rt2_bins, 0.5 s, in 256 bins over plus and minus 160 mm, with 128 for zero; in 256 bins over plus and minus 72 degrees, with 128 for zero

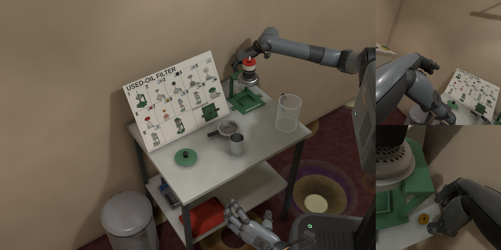R 517 -583 808, 0 -1 -100, 100 -2 0, 48, tips 17 15 124, 26 79 125, 6 79 125, -13 40 67. L 455 295 991, 23 -92 -31, -92 -10 -38, 96, tips 17 13 122, 29 -106 123, 6 -107 125, -18 -107 121. Base. Camera 478 924 1978, 15 -69 -71, -99 -16 -6

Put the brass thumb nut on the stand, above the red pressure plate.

0 128 129 85 128 128 128 128 128 128 128 128 128 128 128 128 128 128 128 128 128 128 128 128 128 128 0 128 128 128 128 128 128 128 128 128 128 128 128 128 128 128
